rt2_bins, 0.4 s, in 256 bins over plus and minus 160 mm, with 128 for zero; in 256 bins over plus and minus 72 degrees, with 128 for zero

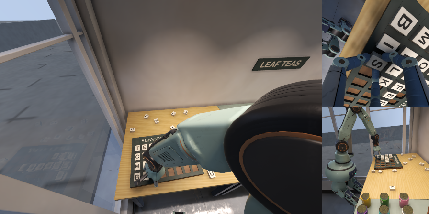R 240 274 41, 3 7 -100, 96 29 5, 30, tips 0 -21 146, 20 12 146, -21 12 146. Base. Camera 62 220 671, 74 9 -66, 12 -99 0

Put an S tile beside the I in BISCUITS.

0 128 127 125 128 128 128 229 128 128 128 128 128 128 128 128 128 128 128 128
